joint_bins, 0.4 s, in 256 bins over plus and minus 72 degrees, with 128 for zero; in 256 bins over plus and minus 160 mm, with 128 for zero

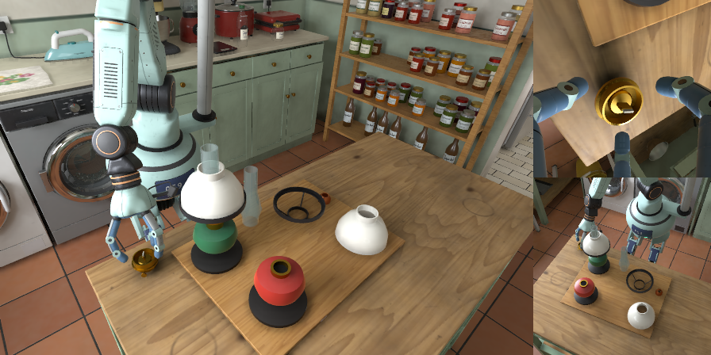R joints 37 15 133 95 16 -83, 362 -230 50, 44 -9 -89, 64 -67 38, 76, tips 0 -46 147, 40 23 147, -40 23 147. Torso joints 223. Base. Camera 931 -365 633, -62 53 -58, 63 77 4

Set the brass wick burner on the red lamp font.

125 129 120 64 128 162 137 128 128 128 128 128 128 128 128 128 128 128 128 128
